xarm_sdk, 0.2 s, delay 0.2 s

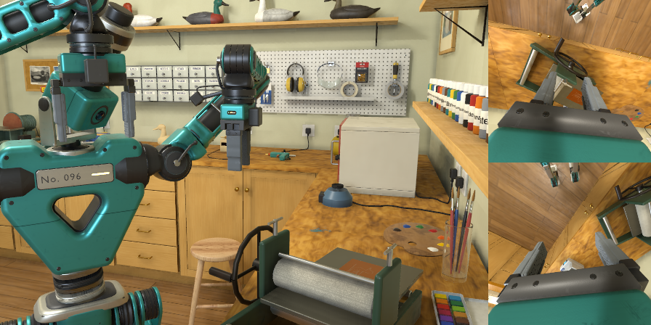R 346 9 1315, 0 0 -100, 0 100 0, 94. L 283 301 1224, 0 0 -100, -72 69 0, 49. Camera 1089 -110 1409, -87 46 -20, 47 89 0
right.set_servo_cartesian([346.5, 9.0, 1315.1, 180.0, 0.0, 180.0])
right.set_gripper_position(850)
left.set_servo_cartesian([283.1, 300.6, 1224.3, -179.9, 0.0, -133.7])
left.set_gripper_position(448)

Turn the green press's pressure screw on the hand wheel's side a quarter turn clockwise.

right.set_servo_cartesian([346.6, 9.1, 1315.0, 180.0, 0.0, 180.0])
left.set_servo_cartesian([313.7, 332.9, 1187.0, -180.1, 0.2, -116.7])
